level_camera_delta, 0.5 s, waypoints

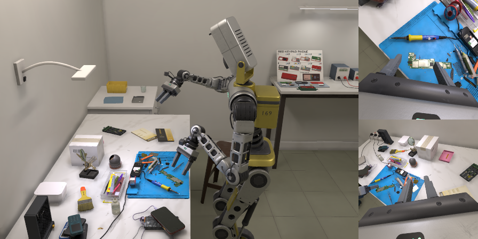R -111 694 1860, -66 57 -49, -59 0 80, 30. L 1 911 1473, -45 84 -31, -57 0 82, 83. Base. Camera 991, 0 40 92, 100 0 0

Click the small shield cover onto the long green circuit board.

R500501500 L501459496499522503507 B500500500
